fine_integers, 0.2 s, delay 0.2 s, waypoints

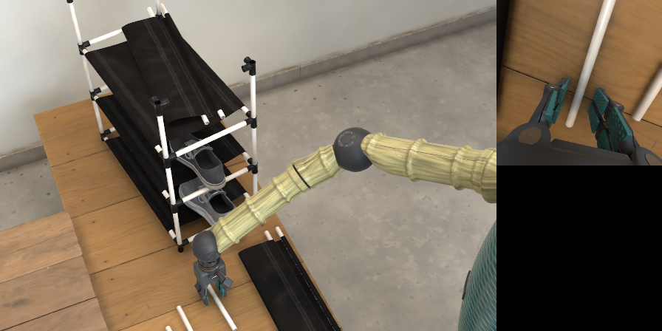R 858 -91 18, 0 0 -100, 63 78 0, 46. Camera 288 923 1872, 26 -61 -75, -93 -37 -2
85771,-9138,1791,-10465,-29592,-46,4573

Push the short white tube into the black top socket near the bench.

85794,-9120,1753,-10451,-29622,-68,1687
